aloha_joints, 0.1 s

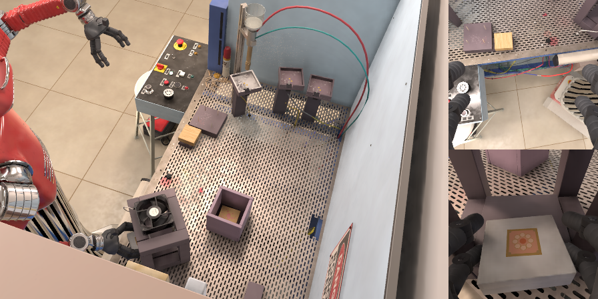R joints -42 5 -7 112 110 17 -14, 309 -252 96, 89 -13 -43, -14 -99 0, 75, tips 19 -46 146, 18 45 146, -18 48 146, -18 -48 146. L joints 34 73 -15 113 -80 79 -114, 468 339 489, 35 -50 -79, -82 -57 0, 115, tips 18 65 147, 18 -65 147, -18 -65 147, -18 65 146. Torso joints 655. Camera 236 -958 1699, 29 49 -82, 90 -44 5
[0.598, 1.274, -0.267, 1.974, -1.396, 1.380, -1.990, 0.91, 0.018, 0.065, 0.147, 0.018, -0.065, 0.147, -0.018, -0.065, 0.147, -0.018, 0.065, 0.146, -0.731, 0.091, -0.129, 1.952, 1.916, 0.293, -0.250, 0.60, 0.019, -0.046, 0.146, 0.018, 0.045, 0.146, -0.018, 0.048, 0.146, -0.018, -0.048, 0.146, 0.655]

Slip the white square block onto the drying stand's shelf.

[0.603, 1.272, -0.268, 1.975, -1.397, 1.384, -1.986, 0.91, 0.018, 0.065, 0.147, 0.018, -0.065, 0.147, -0.018, -0.066, 0.147, -0.018, 0.066, 0.146, -0.680, 0.008, -0.055, 1.882, 1.657, 0.182, -0.041, 0.60, 0.019, -0.046, 0.146, 0.018, 0.046, 0.146, -0.018, 0.006, 0.138, -0.018, -0.007, 0.138, 0.654]
